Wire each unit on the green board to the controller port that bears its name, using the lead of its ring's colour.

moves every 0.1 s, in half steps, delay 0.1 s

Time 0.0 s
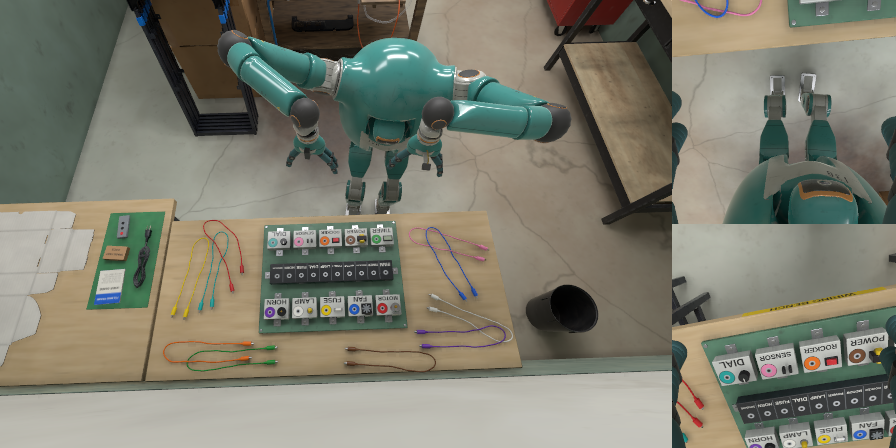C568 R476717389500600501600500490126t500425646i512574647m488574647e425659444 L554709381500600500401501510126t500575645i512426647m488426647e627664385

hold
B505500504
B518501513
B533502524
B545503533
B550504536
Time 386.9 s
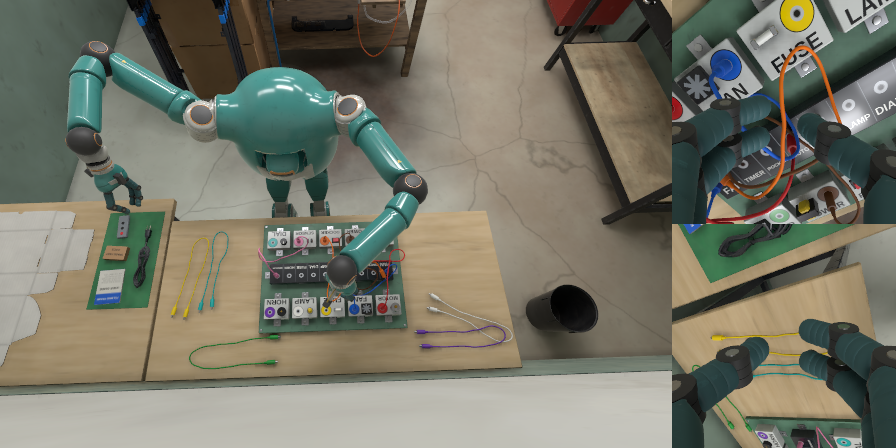C568 R333726358501594467528531591019t500481646i512518647m488518647e321672450 L499749297500600500417500556018t500518645i512483646m488483646e545696355

hold
L500516500
L500536500
L499548498
L499550498e499518498
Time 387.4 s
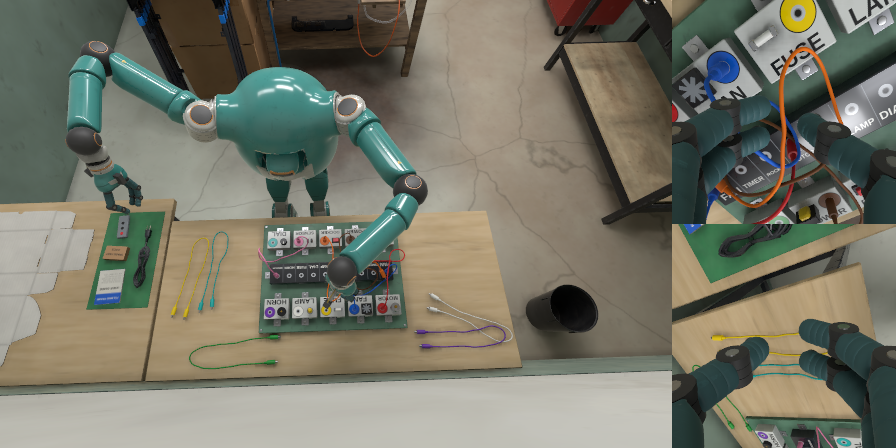C568 R333726358501594467529531591019t500481646i512518647m488518647e321672450 L499753297500600500417500556018t500518645i512483646m488483646e545698355

L500546500e499514498
L500538500
L500536500
L500528500
L500516500
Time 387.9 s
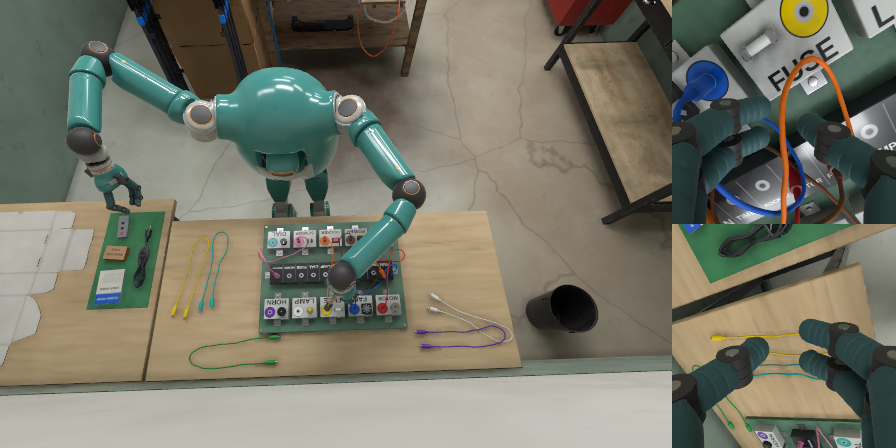C568 R333726358501594467529531591019t500481646i512518647m488518647e320672450 L499765297500600500417500556018t500518645i512483646m488483646e546703355

L500506500
hold
Lt500496500i500504500m500504500
Lt500495500
Lt500495500i500504500m500505500
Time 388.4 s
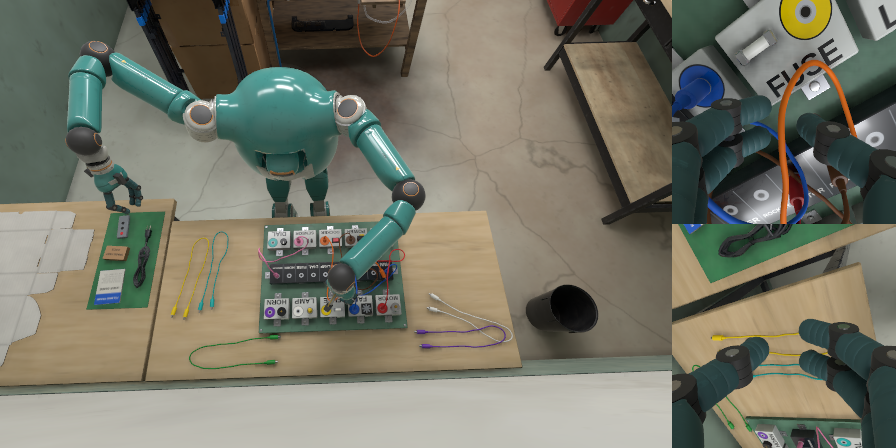C568 R333726358501594467529531591019t500481646i512518647m488518647e320672450 L499767297500600500417500556015t500516645i512485646m488485646e546704355

Lt500495500i500505500m500505500
Lt500495500m500505500
Lt500495500i500505500m500505500
Lt500495500i500505500m500505500
Lt500495500i500505500m500505500
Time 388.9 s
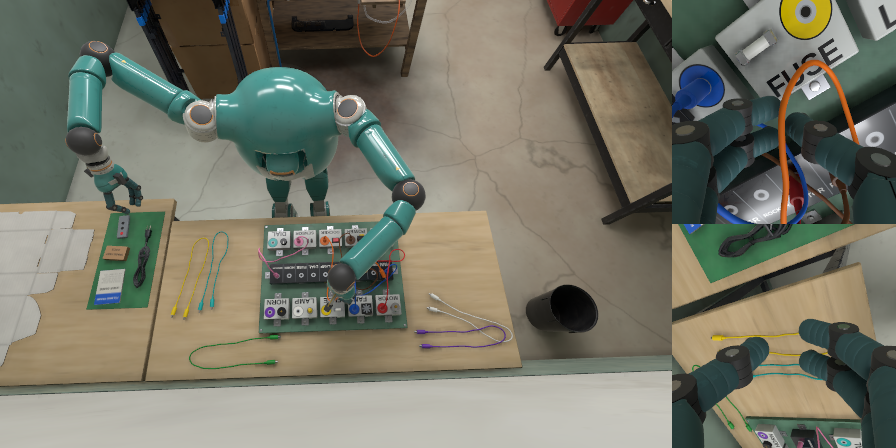C568 R333726358501594467529531591019t500481646i512518647m488518647e320672450 L499767297500600500417500556000t500509645i512491646m488491647e546704355

L500496500t500495500i500505500m500505500
L500480500t500495500i500505500m500505500
L501462502i500505500m500506500
L501448504t500497499i500502499m500503499
L503440508t500492496i500506497m500506497
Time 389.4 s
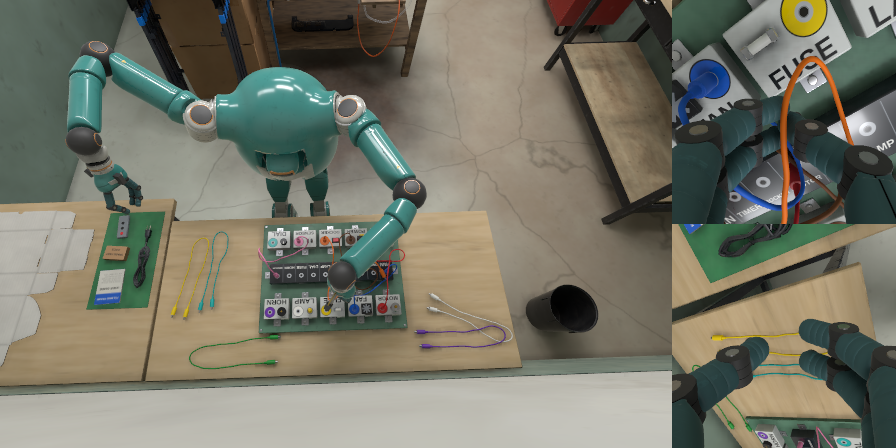C568 R333726358501594467528531591019t500481646i512518647m488518647e320672450 L499761297500600500417500556000t500505647i512496648m488496648e546702355

L509436514t500488494i500509496m500510495
L513436519t500487493i500510495m500511495
L514434525i500510496
L518436528t500488494e521464518
L517446526e518466517
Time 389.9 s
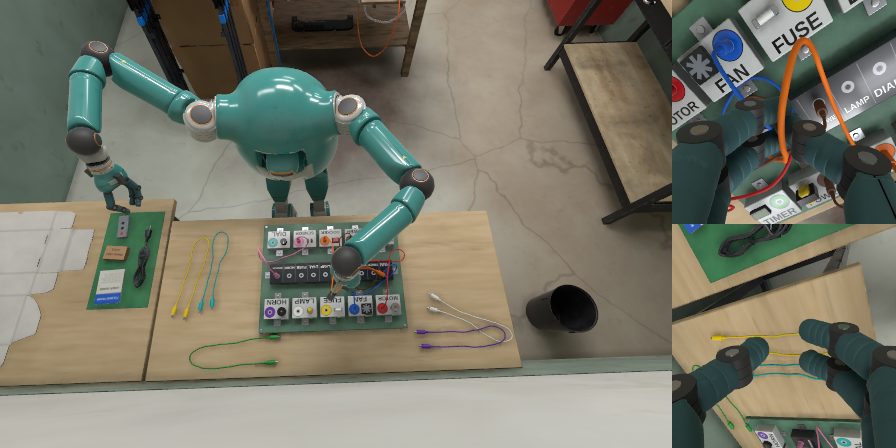C568 R333726358501594467529531591019t500481646i512518647m488518647e320672450 L501745301500600500417500556000t500502645i512497647m488498647e549694358

L513458521
L506478511
hold
hold
hold
